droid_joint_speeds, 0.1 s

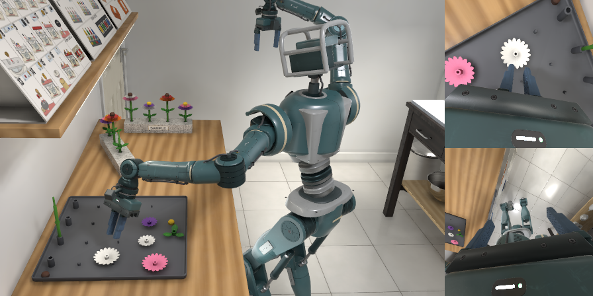R joints 160 15 -131 67 -26 108 -143, 395 -132 485, 0 0 -100, 0 -100 0, 110. L joints 88 119 -97 88 -114 74 75, 140 771 74, -8 43 -90, 98 19 0, 20. Torso joints 388. Base. Camera -841 1236 899, 66 -61 -45, -66 -75 4

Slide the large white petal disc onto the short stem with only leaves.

[0.01, 0.00, 0.00, 0.01, 0.00, 0.00, 0.00, 0.00, -0.01, 0.03, 0.00, -0.04, 0.02, -0.04, -0.07, 0.81, 0.000, 0.000, 0.000, 0.00]
